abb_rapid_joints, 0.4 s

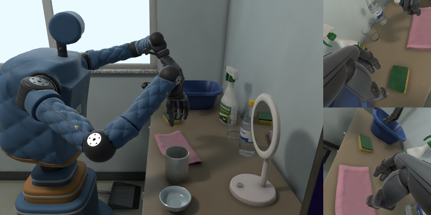R joints 79 39 -41 97 86 -89 -21, 580 -178 129, 2 -1 -100, 35 94 0, 47, tips 17 15 123, 26 78 125, 6 79 125, -15 79 121. L joints 111 35 -77 104 81 -83 40, 567 103 178, -10 7 -99, -87 48 12, 47, tips 17 -15 124, 26 -78 124, 6 -79 124, -15 -78 121. Torso joints 210. Camera 530 -1066 536, 0 93 -38, 100 0 0
T_ROB_R: MoveAbsJ [79.1,38.6,-41.1,96.8,86.1,-89.4,-20.9], vmax, fine, tool0;
T_ROB_R: g_MoveTo 47.0;
T_ROB_R: Set_thumb [16.9,14.9,123.5];
T_ROB_R: Set_index [26.4,78.2,124.9];
T_ROB_R: Set_middle [5.6,78.6,124.6];
T_ROB_R: Set_ring [-15.4,78.7,120.8];
T_ROB_L: MoveAbsJ [110.9,35.3,-76.7,103.6,81.3,-83.1,39.6], vmax, fine, tool0;
T_ROB_L: g_MoveTo 46.8;
T_ROB_L: Set_thumb [16.6,-15.3,123.7];
T_ROB_L: Set_index [26.4,-78.4,124.5];
T_ROB_L: Set_middle [5.6,-78.9,124.3];
T_ROB_L: Set_ring [-15.4,-78.4,120.8];
Set_torso [210.4];

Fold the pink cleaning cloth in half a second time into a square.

T_ROB_R: MoveAbsJ [78.0,34.6,-43.0,93.8,88.6,-90.7,-30.4], vmax, fine, tool0;
T_ROB_R: Set_thumb [17.0,15.3,123.5];
T_ROB_R: Set_index [26.1,78.4,124.9];
T_ROB_R: Set_middle [5.6,78.7,124.6];
T_ROB_R: Set_ring [-15.4,78.3,120.8];
T_ROB_L: Set_thumb [16.7,-15.8,123.7];
T_ROB_L: Set_index [26.2,-78.0,124.5];
T_ROB_L: Set_middle [5.6,-78.4,124.3];
T_ROB_L: Set_ring [-15.2,-78.2,120.7];
